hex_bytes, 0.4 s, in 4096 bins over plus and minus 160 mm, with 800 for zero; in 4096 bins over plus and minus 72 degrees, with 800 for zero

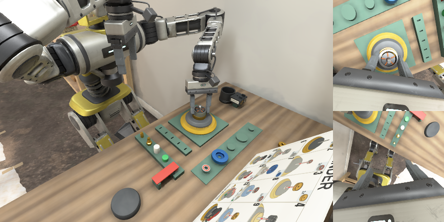R -118 218 505, 0 100 0, -16 0 -99, 92. L 127 432 541, 2 97 -26, -100 0 -10, 49. Base. Camera 1289, -1 63 78, 100 1 0

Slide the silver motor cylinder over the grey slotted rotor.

80080080080080080029E7FB80B80A8008008006B5800800800
